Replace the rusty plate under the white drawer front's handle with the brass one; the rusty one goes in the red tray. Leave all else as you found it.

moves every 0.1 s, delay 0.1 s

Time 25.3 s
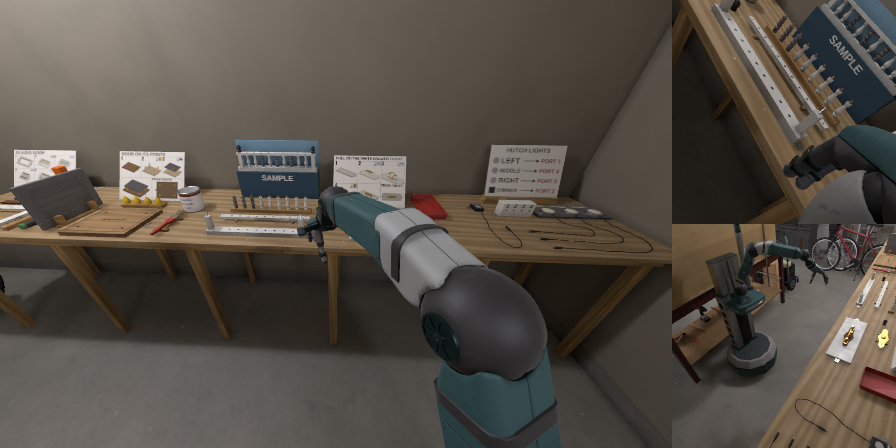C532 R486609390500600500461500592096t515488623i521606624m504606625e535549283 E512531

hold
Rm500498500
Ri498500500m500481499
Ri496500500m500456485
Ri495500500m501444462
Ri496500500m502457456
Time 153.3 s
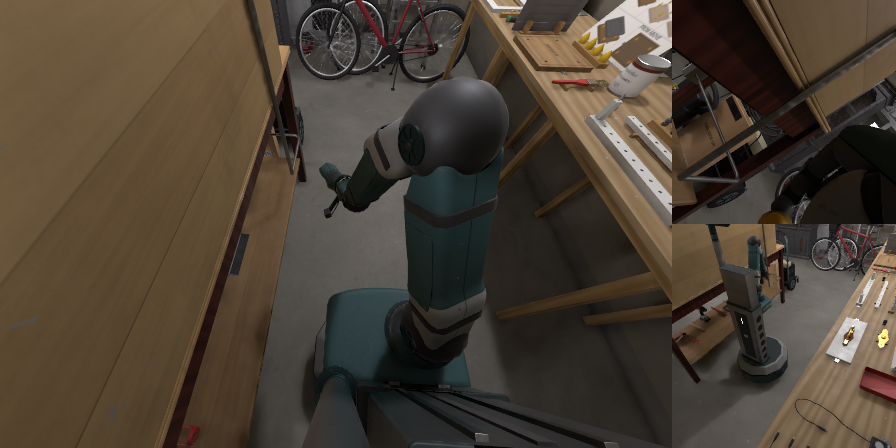C560 R495648377494588547451457576010t516530624i516565625m506545562e532537292 E503560

R506453477498503506500
R506453476498503506500
R506453476497503506500
R506453477497503506500
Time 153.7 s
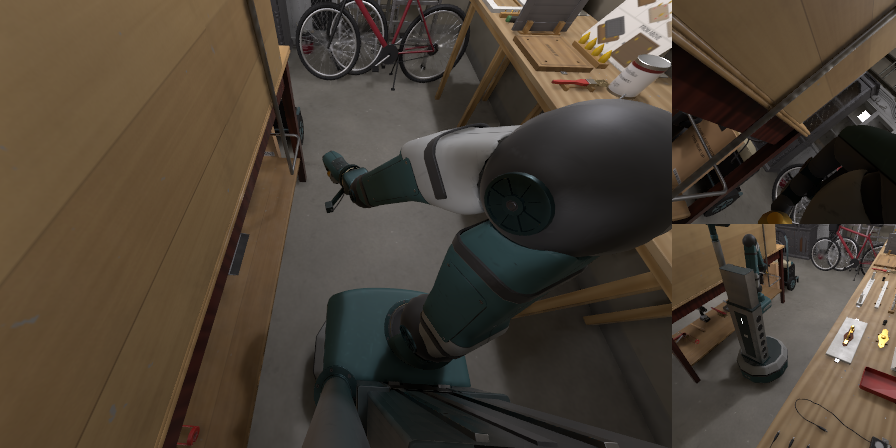C560 R497627367488589544459455579010t516530624i516565625m506545562e543529267 E503560

R505455478498503506500
R504464482498502505500
R503475488498501503500
R501487495499501502500
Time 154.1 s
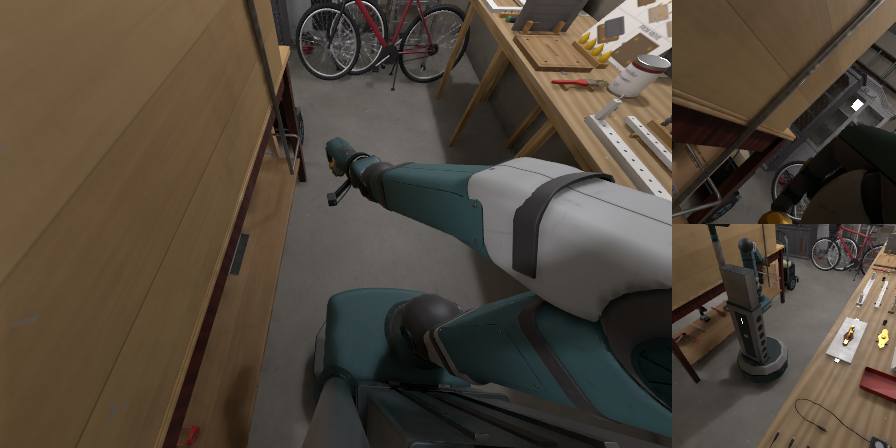C560 R499612359483589542464454582010t516530624i516565625m506545562e551530247 E503560

hold
R500500500
hold
E501498
E505481
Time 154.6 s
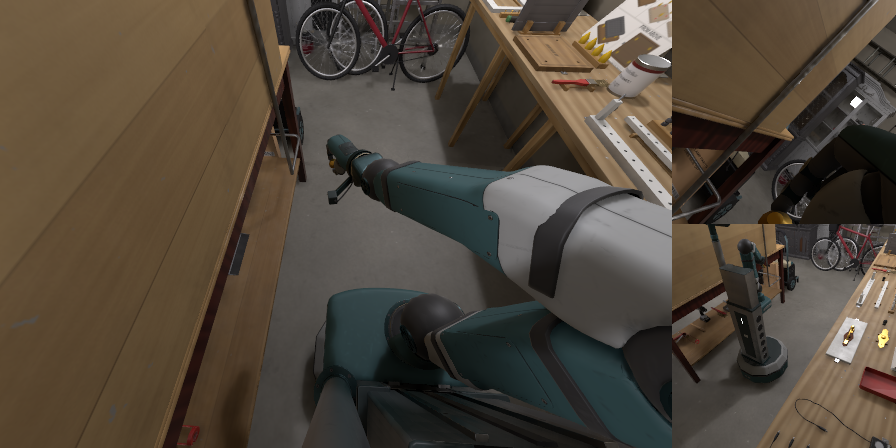C560 R499611359482589542465454582010t516530624i516565625m506545562e552530246 E503560

E514453
E523423
E528406
E527408
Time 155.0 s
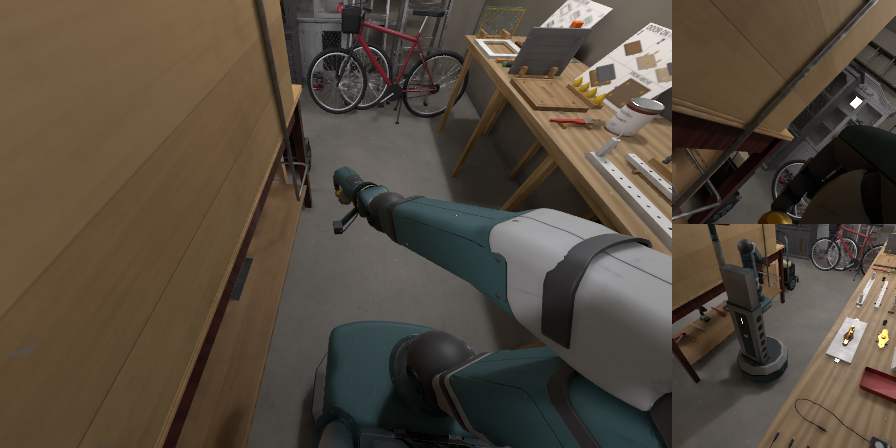C548 R507615356485589543470454584010t516530624i516565625m506545562e552534240 E507548

E520432
hold
hold
hold
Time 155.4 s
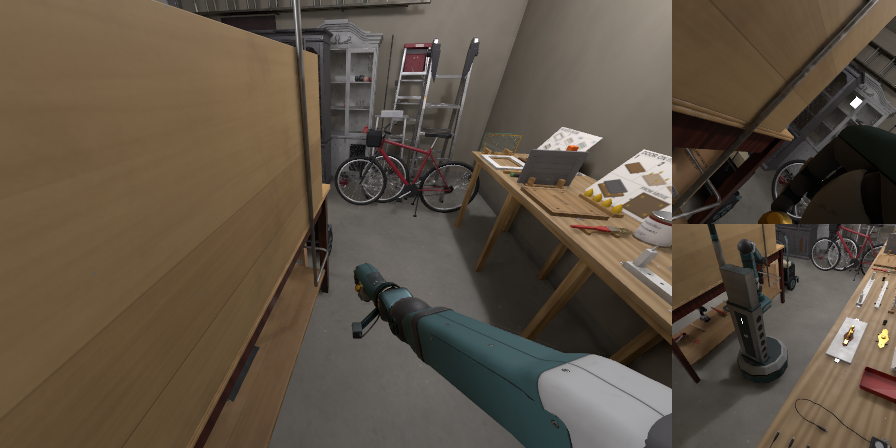C532 R518621353488589544477454586010t516530624i516565625m506545562e553541233 E511532

hold
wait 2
R501499500
B500500499
B500500495
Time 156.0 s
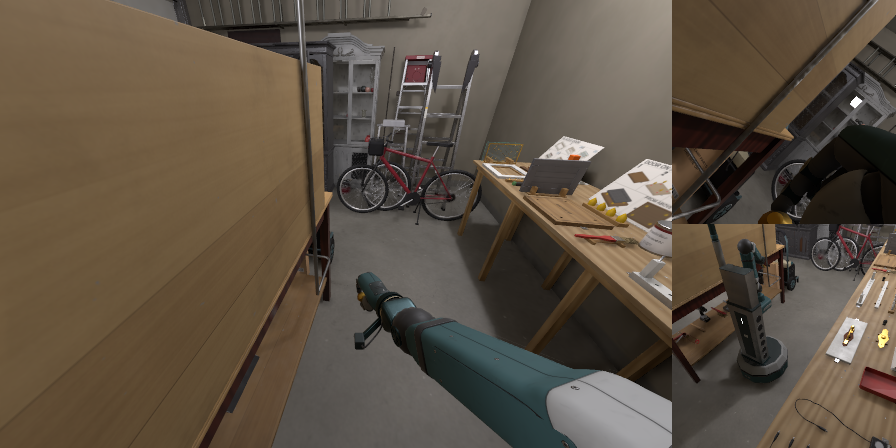C532 R518621353488589544478454586010t516530624i516565625m506545562e553541233 E512531

R500500500 B500500489
B500500482
B500500476
R501500500 B500500471
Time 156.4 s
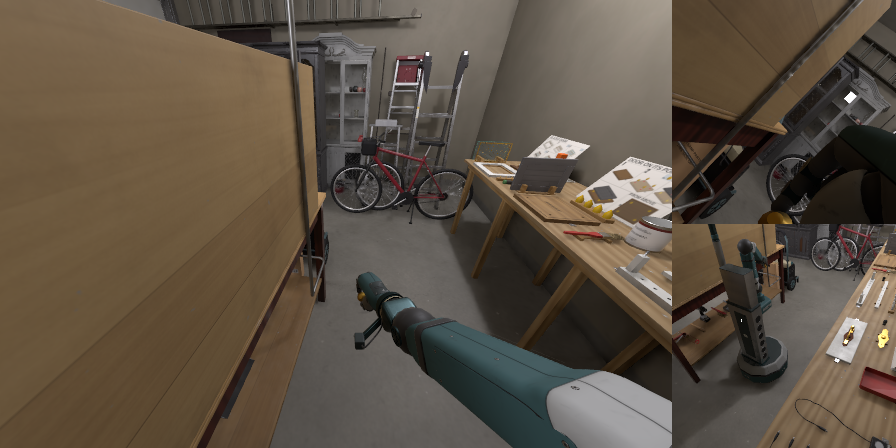C532 R518621353488589544478454586010t516530624i516565625m506545562e553541233 E512531

B500500466
B500500461
B500500455
B500500450
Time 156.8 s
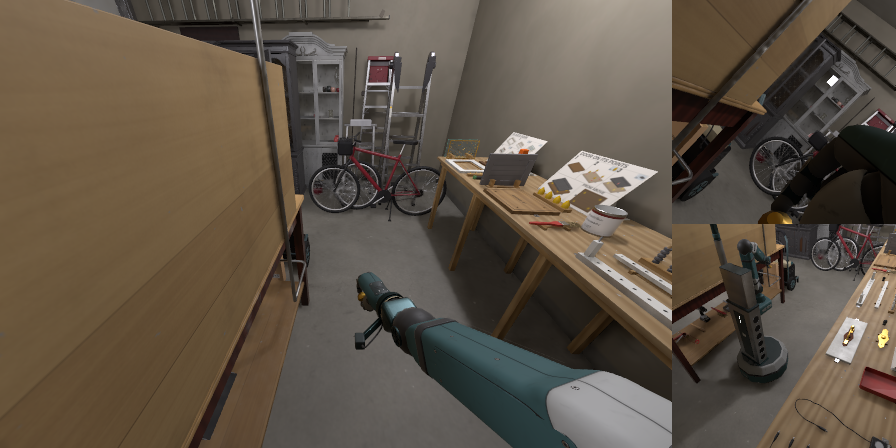C532 R518621353489589544478454586010t516530624i516565625m506545562e553541233 E512531

B500500446
B500500442
B500500437
R501499500 B500500433
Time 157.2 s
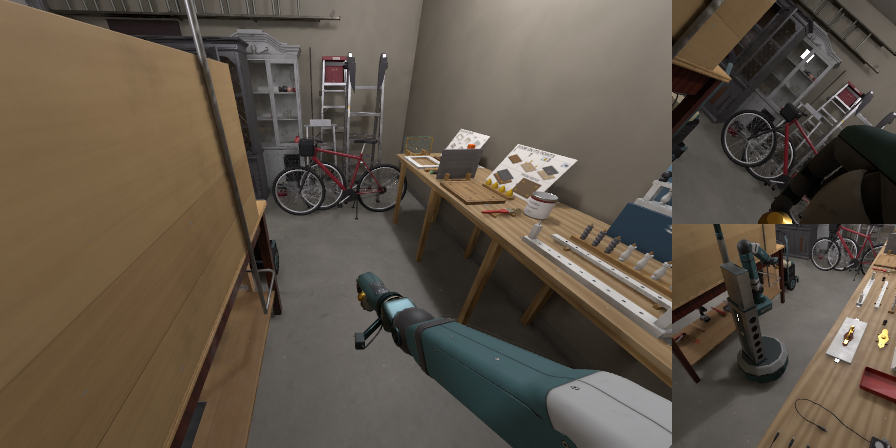C532 R518621353488589544478454586010t516530624i516565625m506545562e553541233 E512531

B500500430
R501500500500500500500 B500500427
B500500424
B500500421
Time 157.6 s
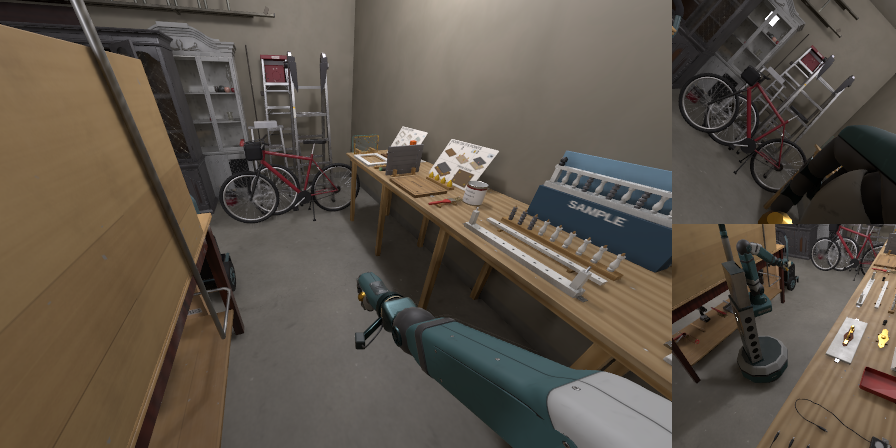C532 R519621353489589544478454586010t516530624i516565625m506545562e553541233 E512531

B500500419
B500500418
B500500416
B500500415
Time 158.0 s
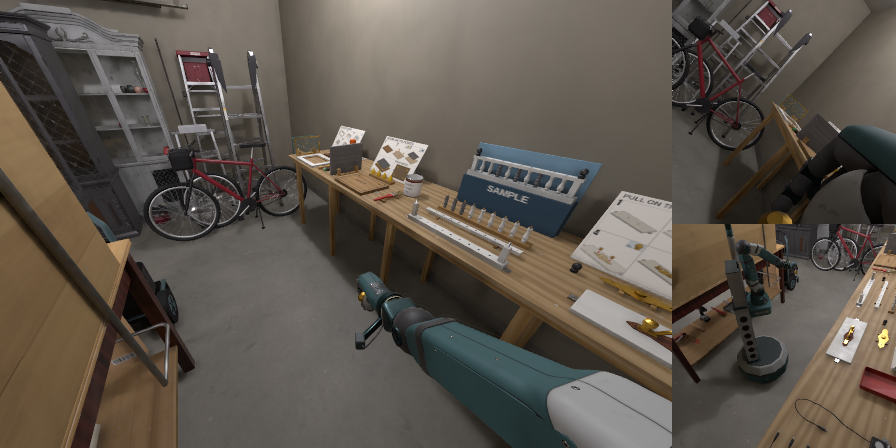C532 R519621353489589544478454586010t516530624i516565625m506545562e553541233 E512531

B500500414
B500500413
B500500414
B500500414
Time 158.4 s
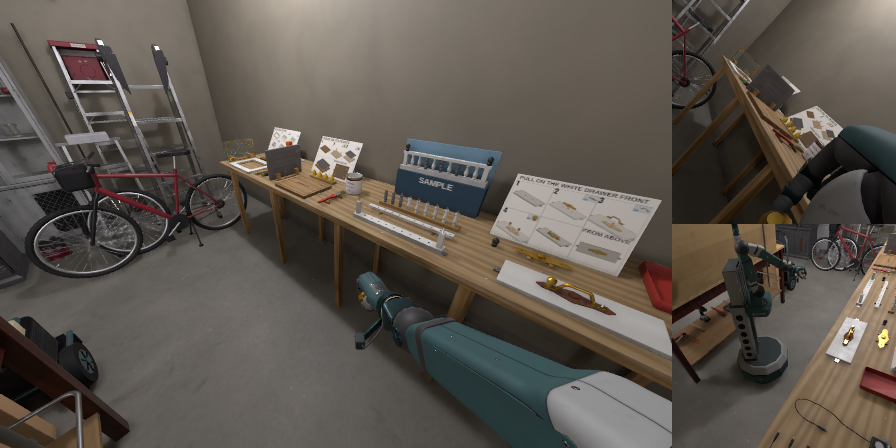C532 R519621353489589544478454586010t516530624i516565625m506545562e553541233 E512531

B500500415
B500500417
B500500419
B500500421
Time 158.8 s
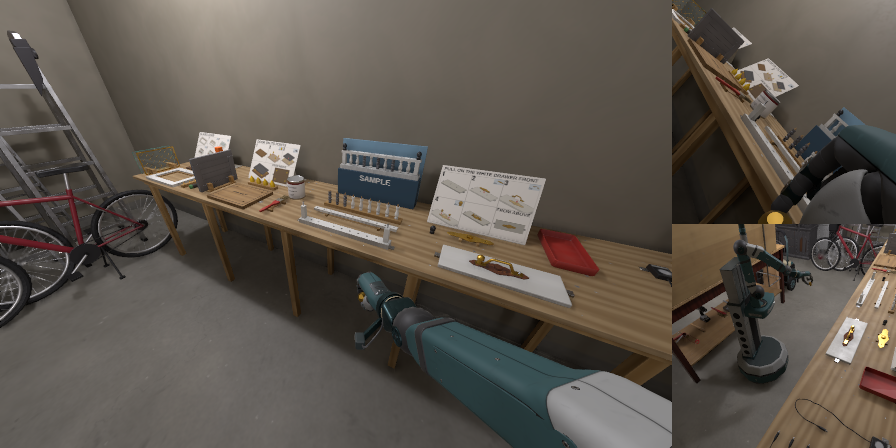C532 R519621353489589544478454586010t516530624i516565625m506545562e553541233 E512531

B500500423
B500500426
B500500429
B500500433
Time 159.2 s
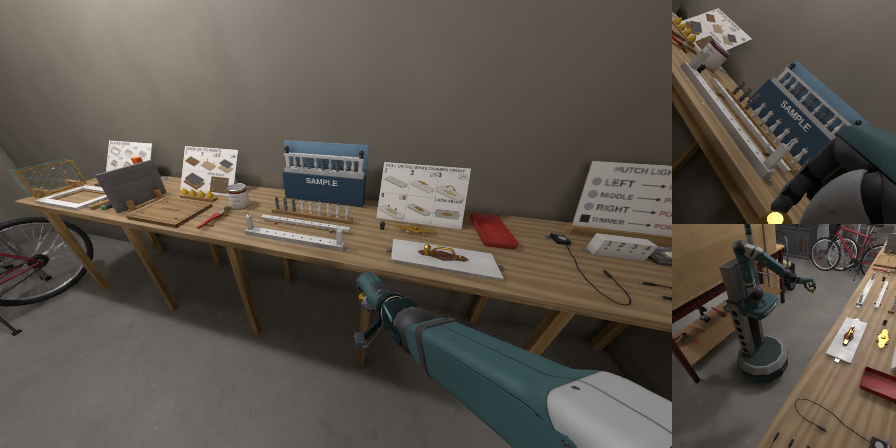C532 R519621353489589544478454586010t516530624i516565625m506545562e553541233 E512531

B500500437
B500500441
B500500445
B500500450
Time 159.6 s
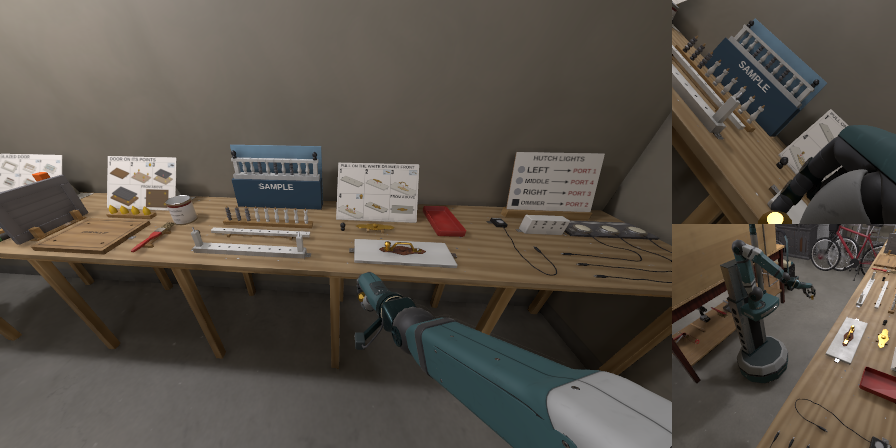C532 R519621353489589544478454586010t516530624i516565625m506545562e553541233 E512531

B500500454
R500499500 B500500459
B500500465
B500500471
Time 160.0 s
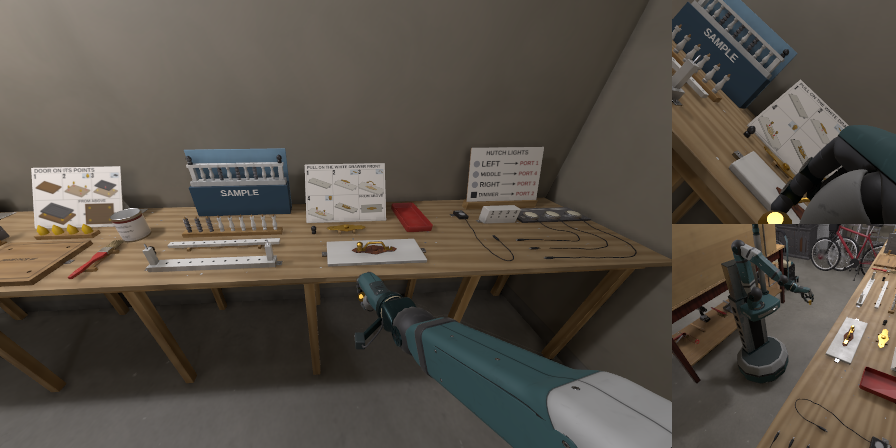C532 R518621353489589544478454586010t516530624i516565625m506545562e553541233 E512531

R500500500 B500500476
B500500481
B500500487
R499500500 B500500493
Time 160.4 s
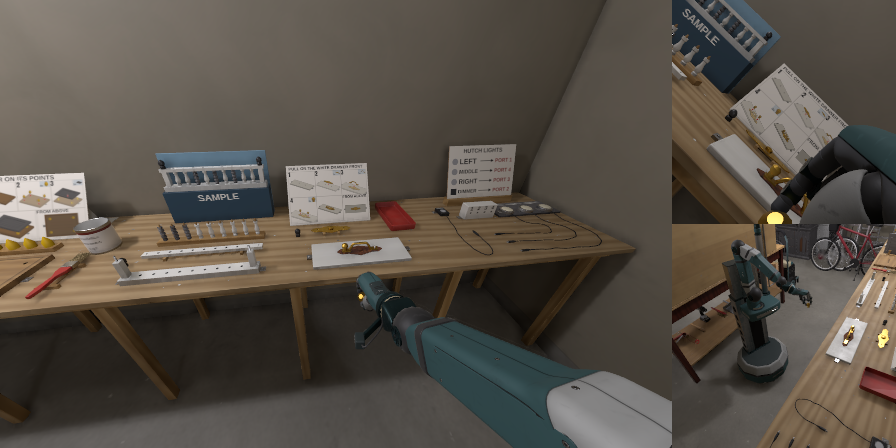C532 R518621353489589544478454586010t516530624i516565625m506545562e553541233 E512531

B502500498
B510500502
B522500506
B534500508
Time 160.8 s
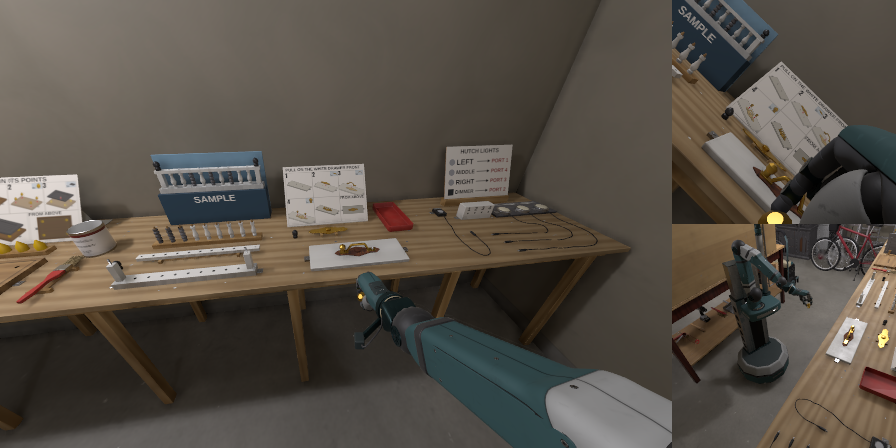C531 R518621353488589544478454586010t516530624i516565625m506545562e553541234 E512531

B544500510
B552501512
B558501514
R500500500 B563501513
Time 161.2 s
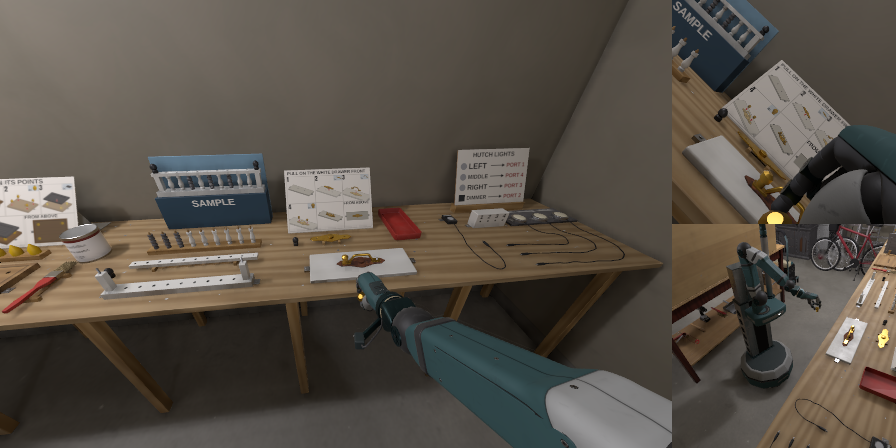C532 R518621353488589544478454586010t516530624i516565625m506545562e553541233 E512531

B565501513
B564501514
B561501513
B556501512
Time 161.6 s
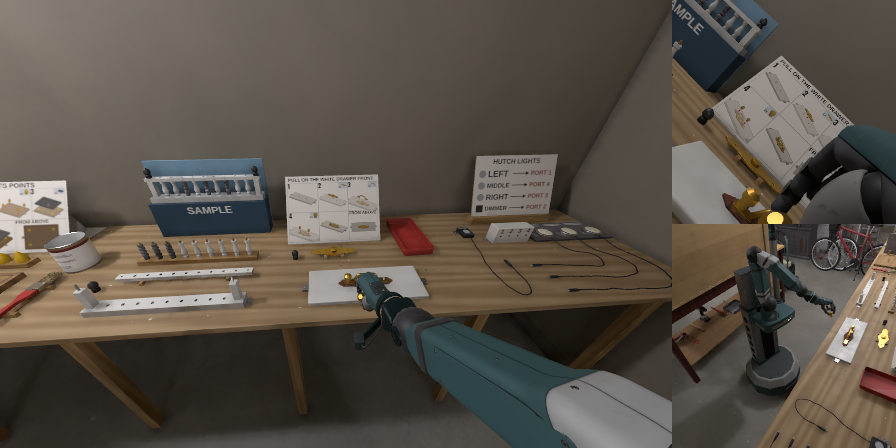C532 R518621352488589544478454586010t516530624i516565625m506545562e553541233 E512531

B549501510
B539500508
B528500505
B517500503
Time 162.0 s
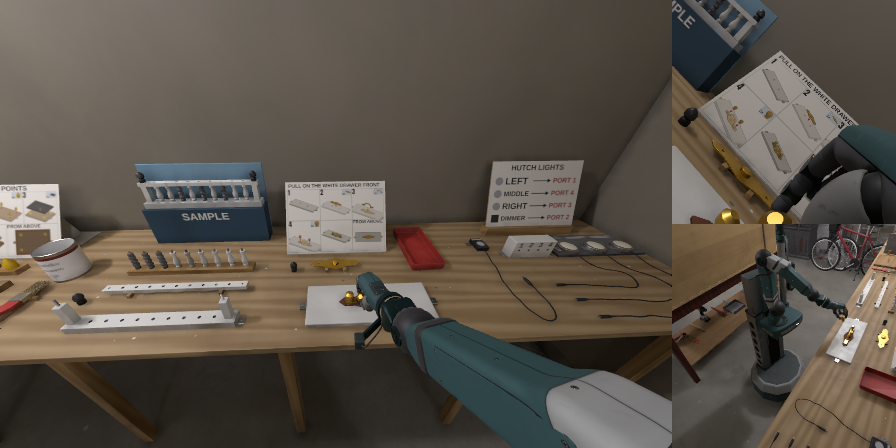C532 R518621352488589544478454586010t516530624i516565625m506545562e553541232 E512531

hold
hold
hold
hold
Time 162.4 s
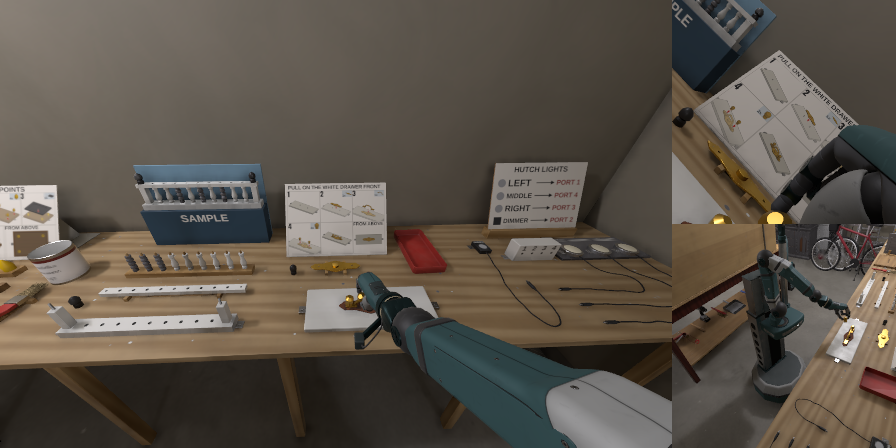C532 R518621353488589544478454586010t516530624i516565625m506545562e553541233 E512531

hold
hold
R493500501498501504500
R486501502496501508500
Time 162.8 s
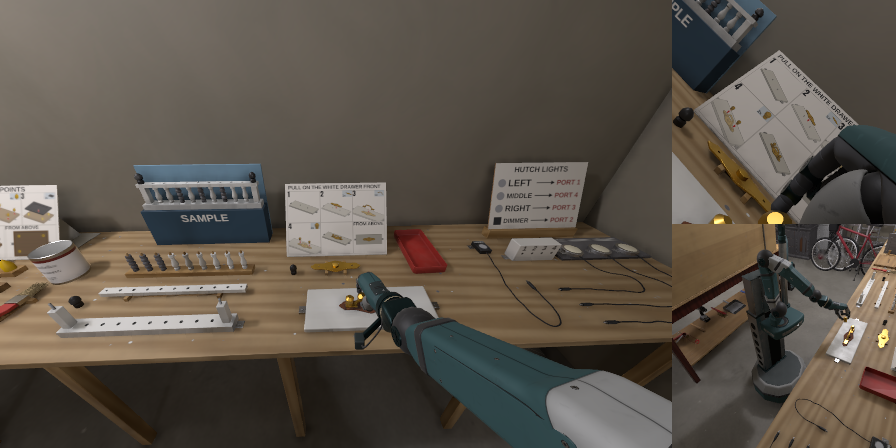C532 R517621353487589543479455587010t516530624i516565625m506545562e553541234 E512531

R482501502495502510500
R481501502494502510500
R481501502494502510500
R480501502494502510500
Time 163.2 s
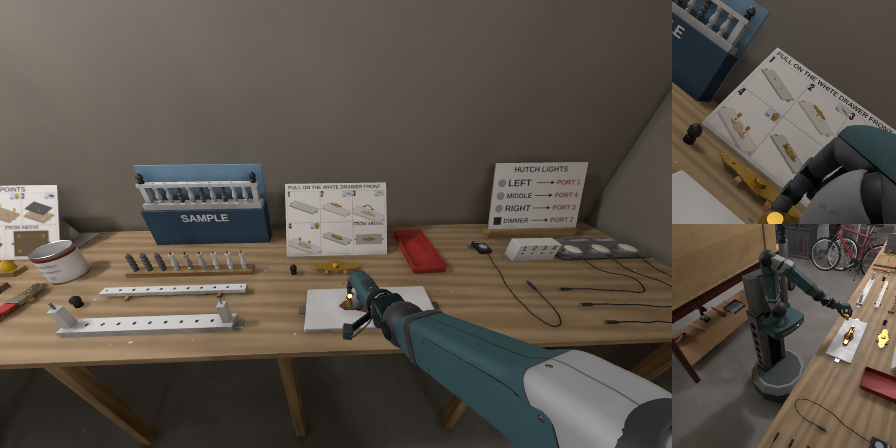C532 R508622353473590535489461591010t516530624i516565625m506545562e553540238 E512531

R480501502494502510500
R480501502494502510500
R480501502494503510500
R480501502493503510500
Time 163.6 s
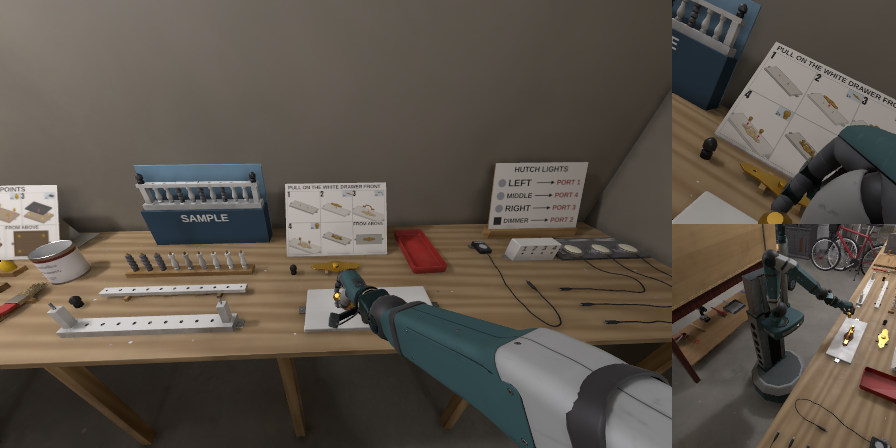C532 R500623354463588529497468595010t516530624i516565625m506545562e551540243 E512531

R480501502493503510500
R480502502493503509500
R481504502493503509500
R483508501493504510500
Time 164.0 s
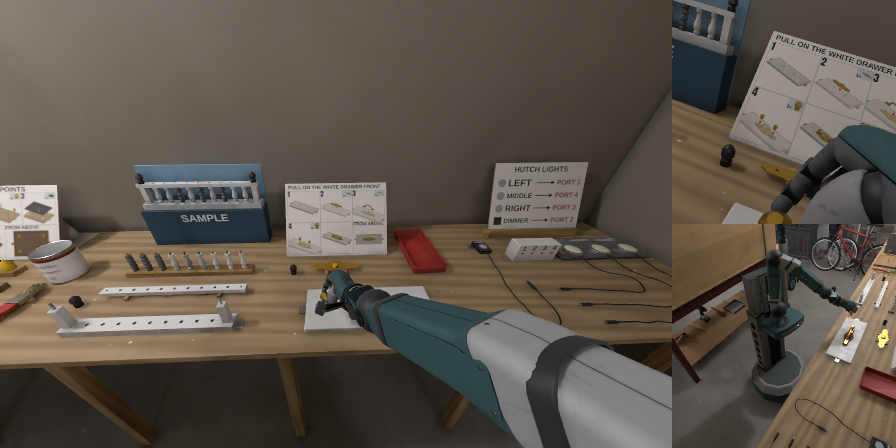C532 R490624355450584521507480598010t516530624i516565625m506545562e549540248 E512531

R486514501493505510500
R490518501493505509500
R494521501494505507500
R498523500495505506500
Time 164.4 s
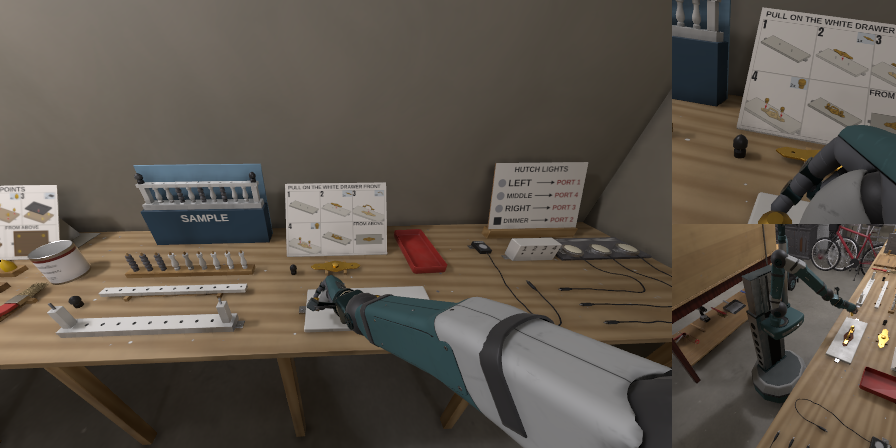C532 R486631355443580517516490598010t516530624i516565625m506545562e546540255 E512531

R500521500496505506500
R501518499497504505500
R501511499498502502500
hold
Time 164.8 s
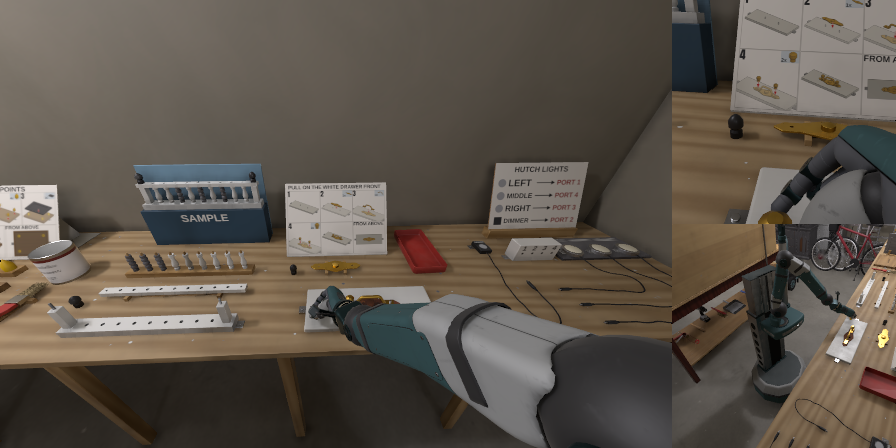C532 R486639355439577517522496598010t516530624i516565625m506545562e543541260 E512531

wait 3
R500500500
R500502500
R500504500
R500505500
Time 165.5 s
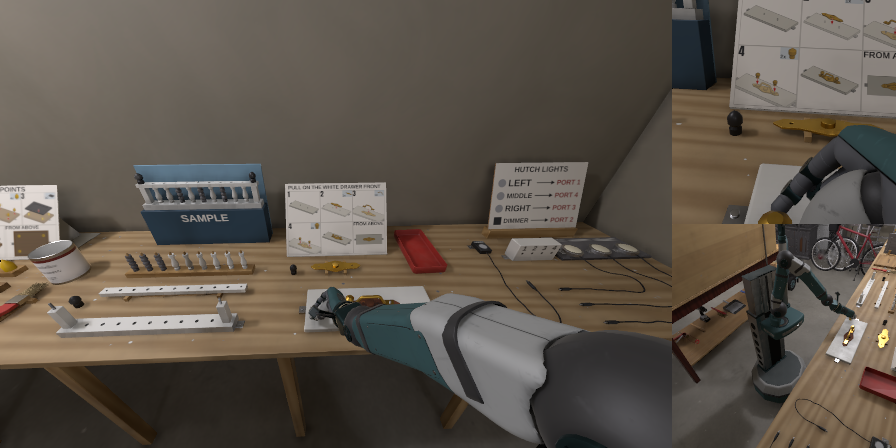C532 R486639355439577517522496598010t516530624i516565625m506545562e543541261 E512531

R500505500
hold
R501502500
R500500500
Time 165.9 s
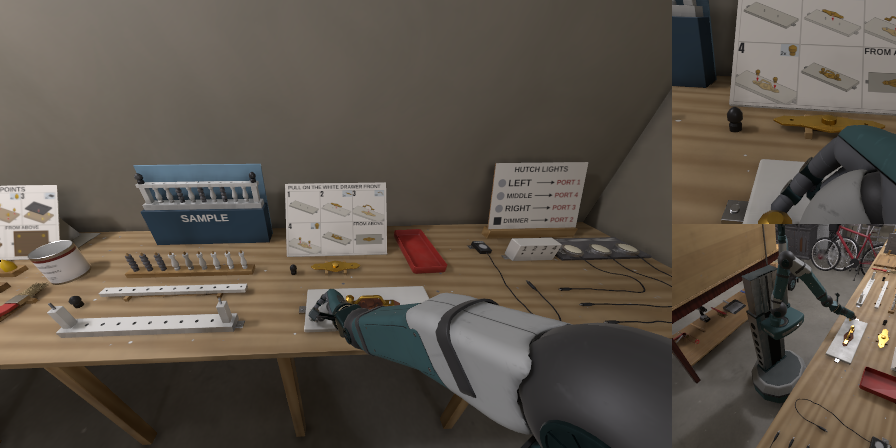C532 R486641355439577517522496598010t516530624i516565625m506545562e542541262 E512531

hold
hold
hold
hold
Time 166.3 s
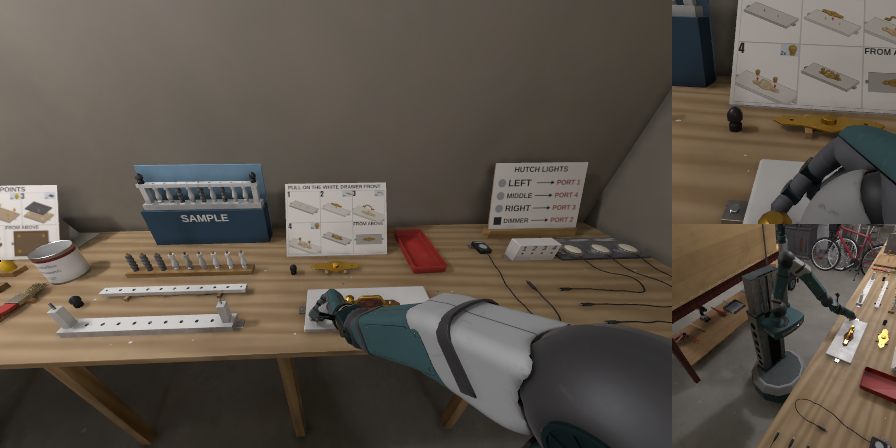C532 R486641355439577517521496598010t516530624i516565625m506545562e542541262 E512531

hold
Rt501509498i501492498
Rt500501500i500499500
R501500500t500498500i500502500
Rt500496500i500504500
Rt500492500i500506500m500499502
Rt500492500i500507500m500499506
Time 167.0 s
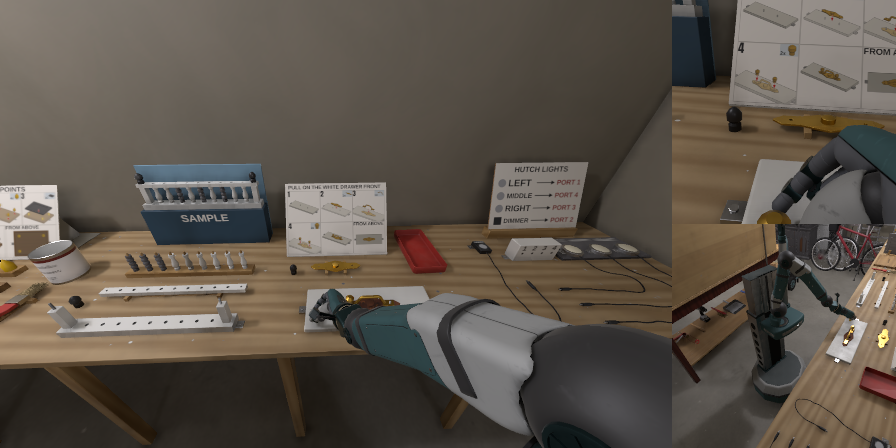C532 R486641355439577517522496598016t516526624i516569625m506545563e542541262 E512531

Rt499495500i499503500m500499509
Rm500499507
R501497500t499498500i499501500m500500506
R503489499500501500500
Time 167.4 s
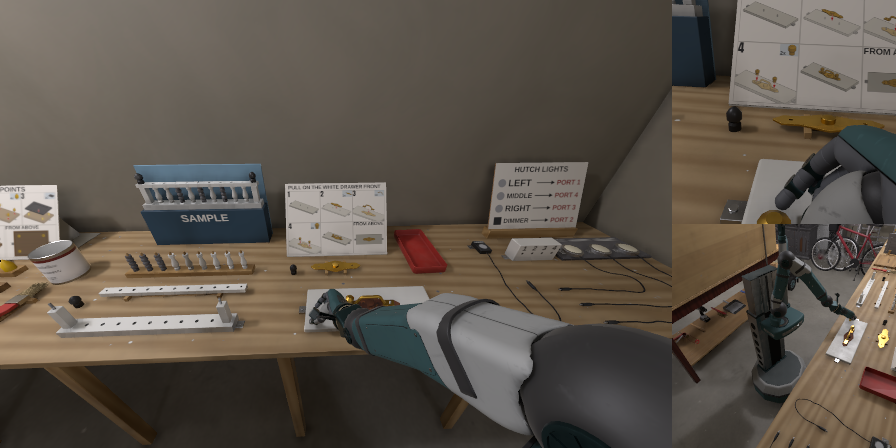C532 R486640355439577517522496598023t515521624i515573625m506543572e543541261 E512531

R504483499t500499500
R505481499m500500501
R504484499500501500500m500500501
R502491499
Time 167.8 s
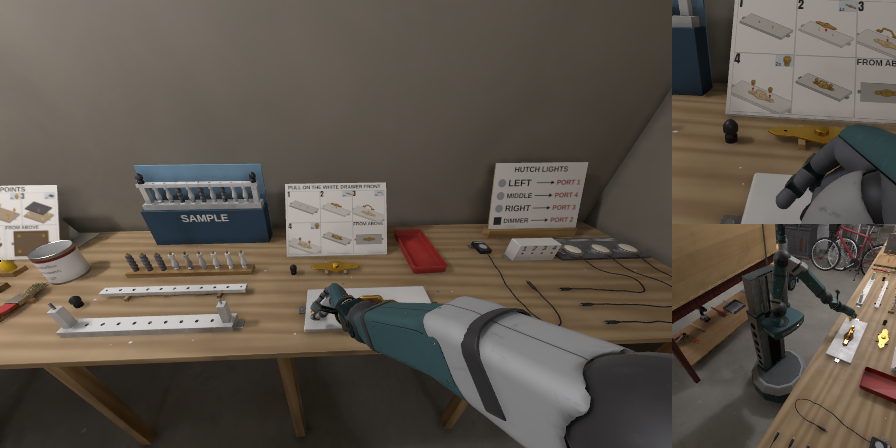C532 R488633355439577518523496597024t515520624i515574625m506543574e546540255 E512531

hold
hold
hold
R503497502501497495500t500502500i500498500
R506493504502494490500t501507499i501494499m500500499
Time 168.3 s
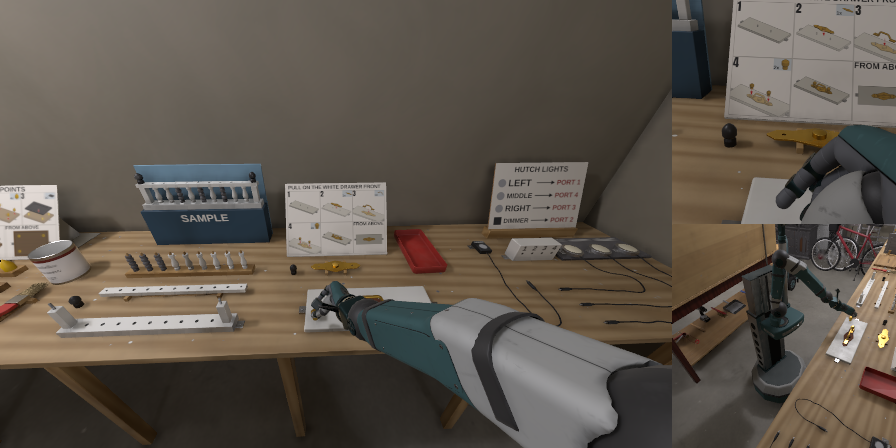C532 R488632355440578518522496597024t515520624i515574625m506543574e546540254 E512531

R508491505502492487500t500504500i500497500m500501500
R508492505501492487500t500499500i500501500m500500501
R508493505501492487500m500500501
R509493506501492487500t500497500i500502500
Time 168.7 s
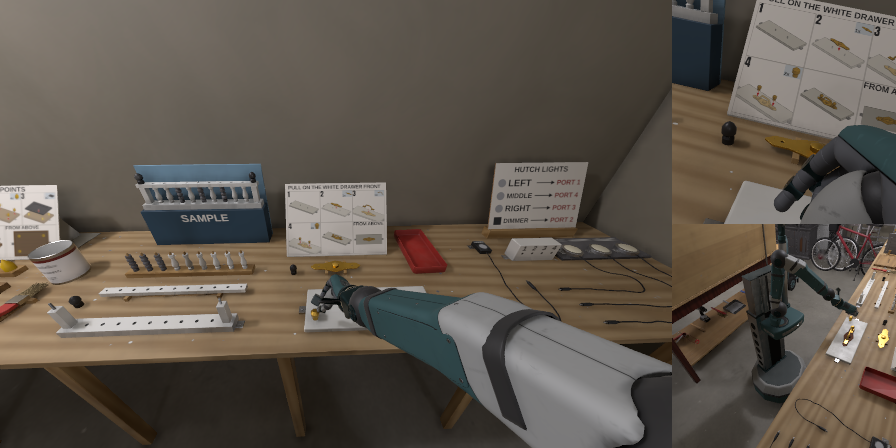C532 R492629357453587514510490599020t515523624i515572625m506544574e547540253 E512531

R511495507500493488500
R512498507500493488500
R513499508499493488500
R514500508499494489500
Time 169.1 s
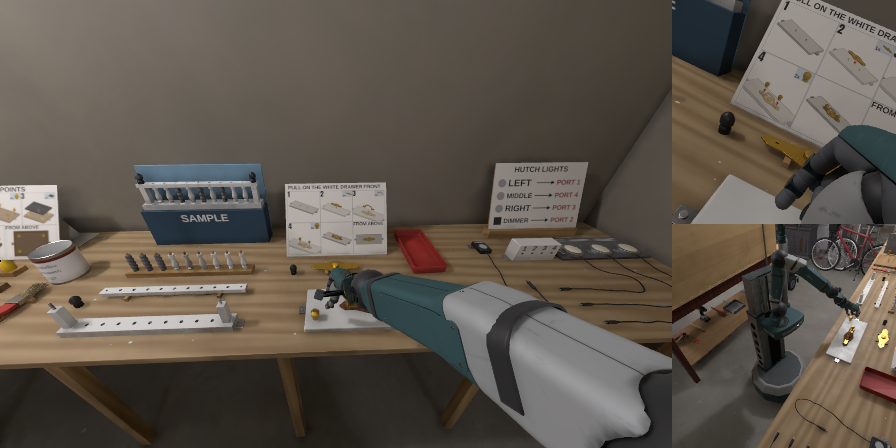C532 R497628359469595509496489599023t515521624i515573625m506543575e547540254 E512531

R515501509499494489500
R515501509498493489500
R515501509498493489500
R515502508498493490500
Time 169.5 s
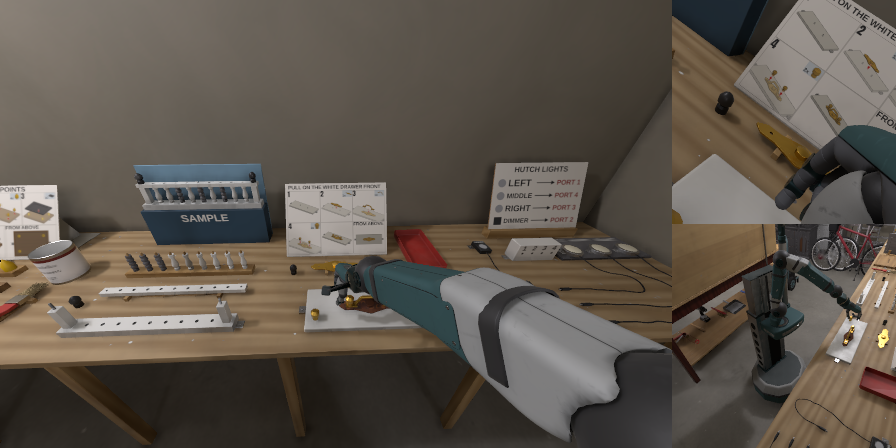C532 R504628363484599505485493599023t515521624i515573625m506543575e546540258 E512531

R515504508498493490500
R515506508498493490500
R511513506498495493500
R506517504499497497500
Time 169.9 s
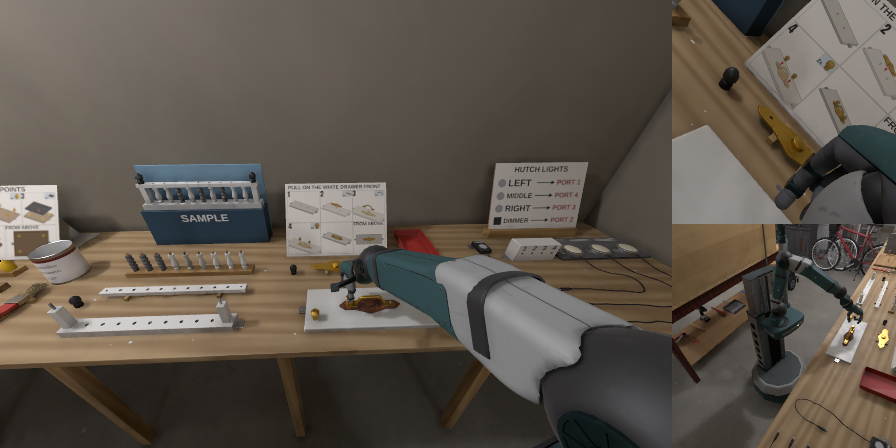C532 R510631366498600501474499597023t515521624i515573625m506543575e545541263 E512531

R503513501
R501504500
R501500500500500500500
hold
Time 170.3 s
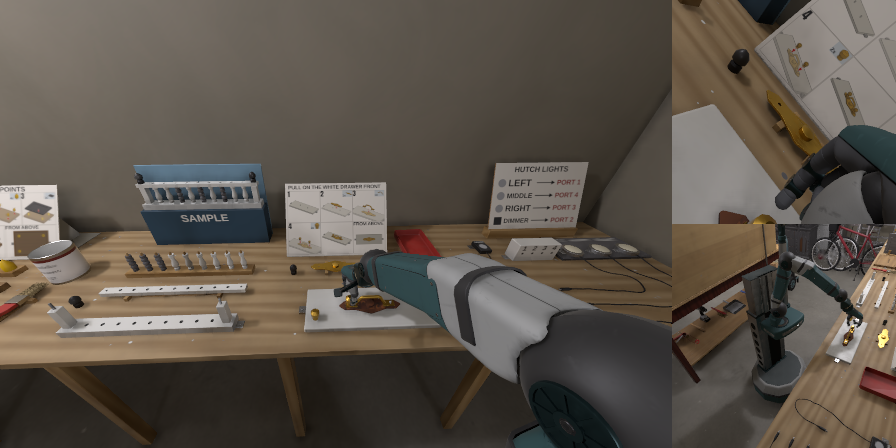C532 R511635366500600500473500596023t515521624i515573625m506543575e544542265 E512531

R500500500
hold
R500503500t500503500i500498500m500500499
R500509500t500508499i500494499m500500498
R500511500t500503500i500498500m500500499
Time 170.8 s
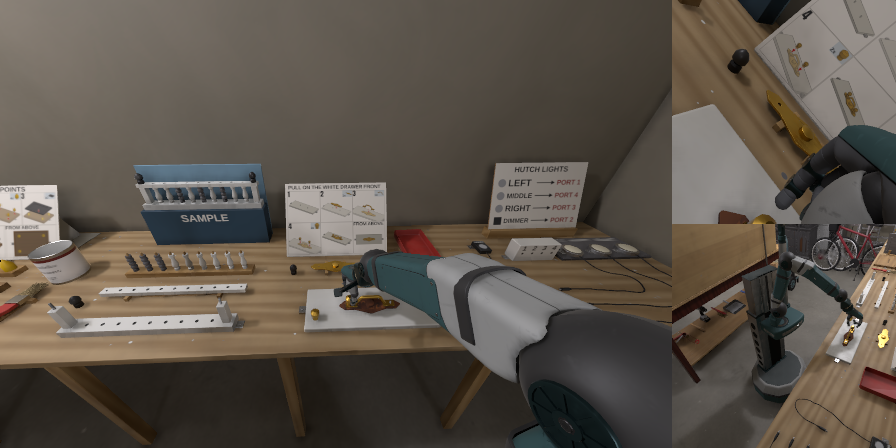C532 R511636367500600500473500596021t515522624i515572625m506543574e544542265 E512531

Rt500498500i500501500m500500501
hold
hold
hold
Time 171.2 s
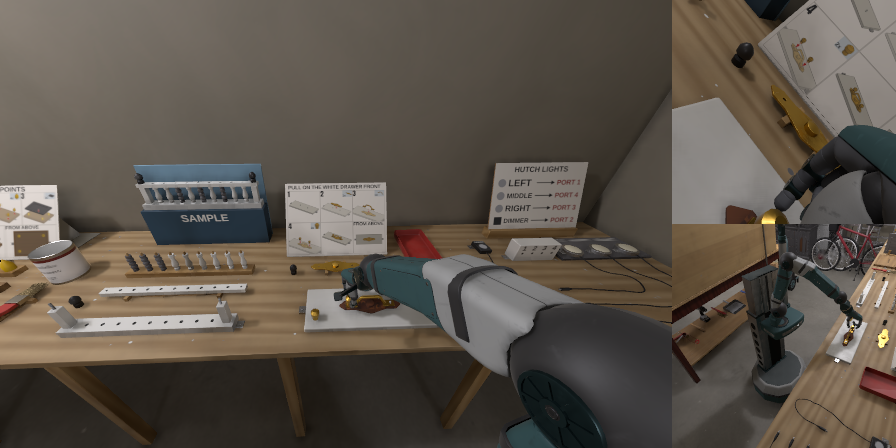C532 R511638366500600500473500596021t515522624i515572625m506543574e544542266 E512531

Rt500504500i500497500
hold
Ri500497500
Rt500504500i500497500
Ri500497500
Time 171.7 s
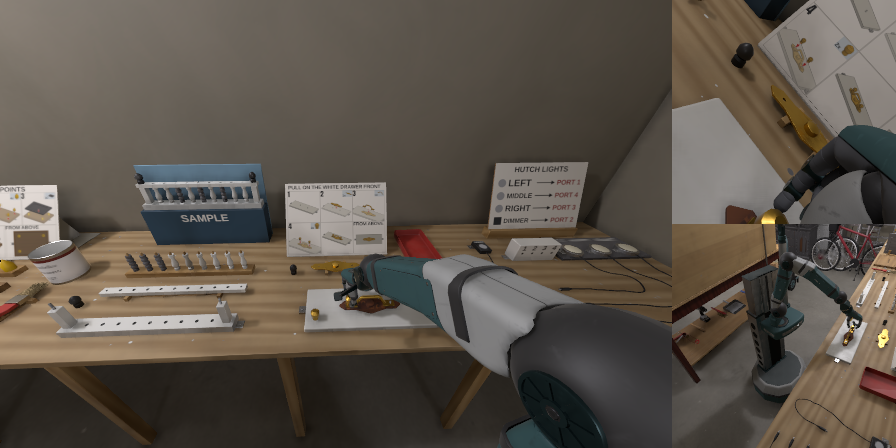C532 R511638366500600500473500596016t515526624i516569625m506543575e544542266 E512531

Rt500503500i500497500
Rt500499500i500497500
Ri500497500
Ri500496500
Rt500502500i500499500
Rt500508498i500494498m500500498
Rt501513497i501489497m500500497
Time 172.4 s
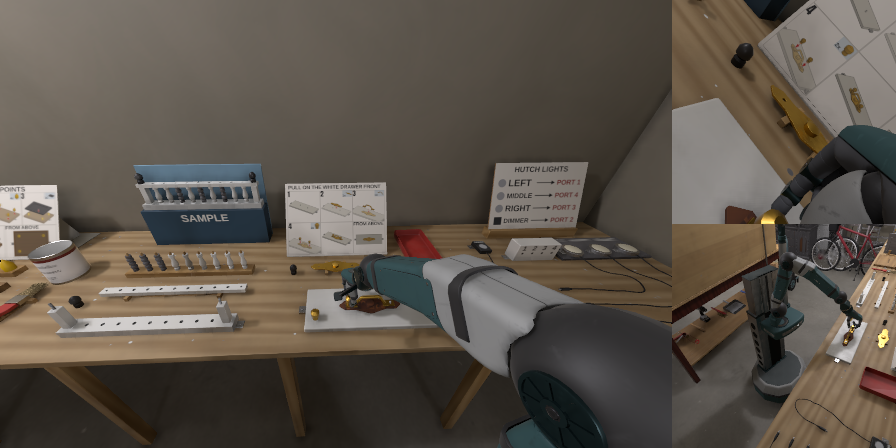C532 R511638366500600500473500596012t515528624i515565625m506544574e544542266 E512531

Rt501514496i502488496
Ri502487497m500500497
Rt501513497m500500497
Ri502487496m500500497
Rm500500497
hold
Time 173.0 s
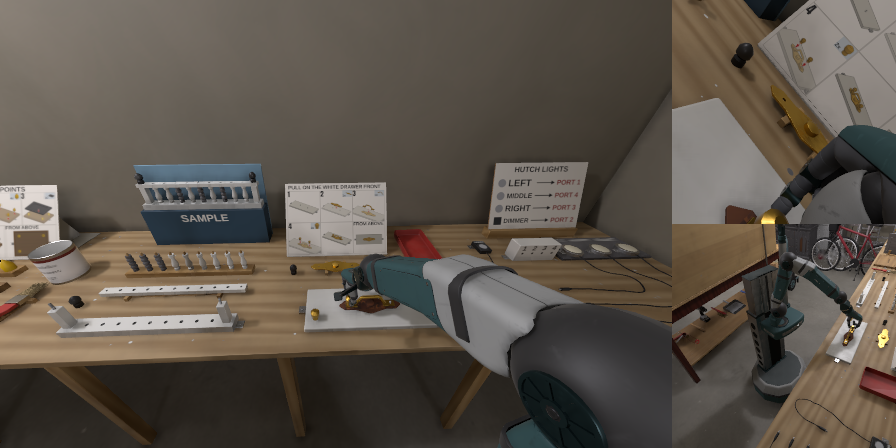C532 R511638366500600500473500596010t515528624i516564625m507544569e544542266 E512531

Ri501488496m500500497
hold
Rm500500497
hold
Rm500501497
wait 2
Rt500508498i501493498m500499502
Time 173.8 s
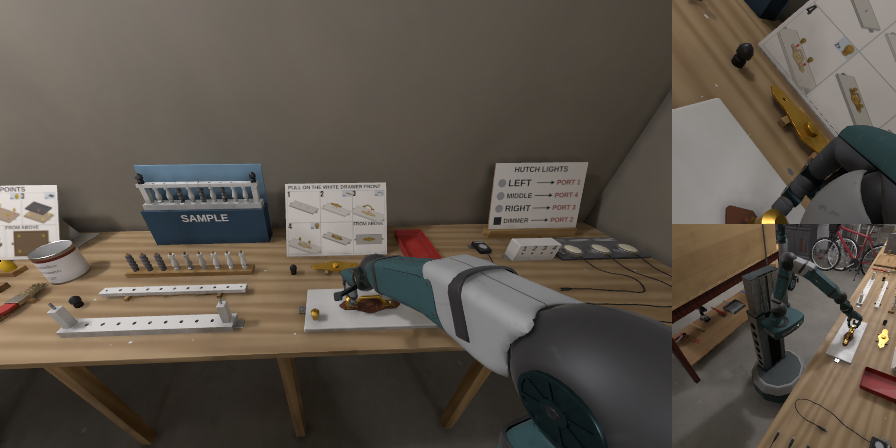C532 R511638366500600500472500596011t515529624i515564625m507545563e544542266 E512531

Rt500496500i500504500m500499504
Rt500495500i500505500
Rm500500503
Rm500500503
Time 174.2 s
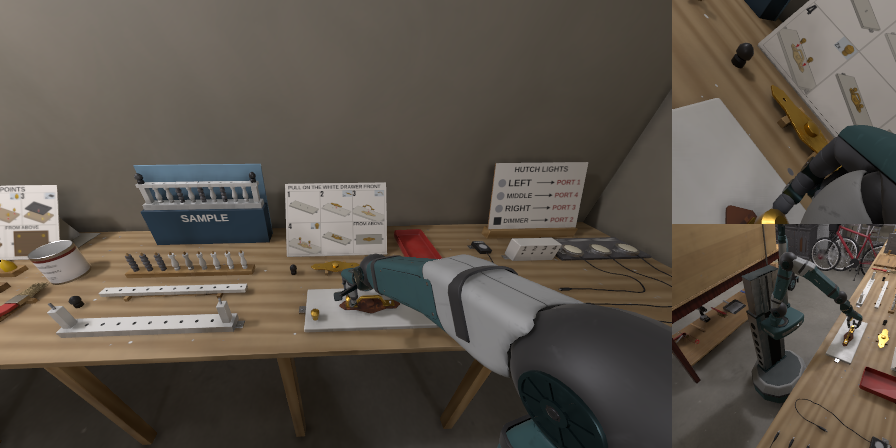C532 R511638366500600500473500596017t515524624i515568625m507544567e544542266 E512531

hold
Rt500501500i500498500m500500502
Rt501507499i501493499
Rt501515497i502485497m500500501
Rt501519496i502482496
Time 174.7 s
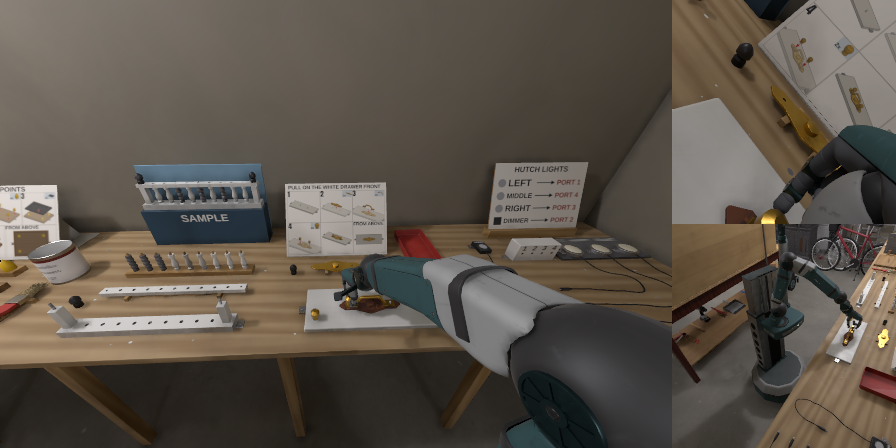C532 R511638366500600500473500596013t516527624i516566625m507543569e544542266 E512531

Rt497517496i502483495m500500501
Ri503483495
Rt497517495
Rt497518495i504483494
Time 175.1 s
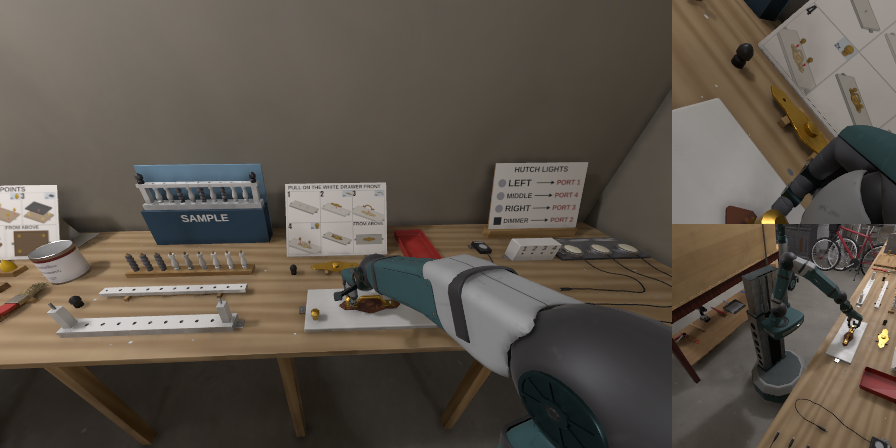C532 R511638366500600500473500596010t513529624i517564625m507543570e544542266 E512531

Rt498519495i504482494m500500501
Rt498520496i504482494
Rt500520496
Rt502520496i500482494
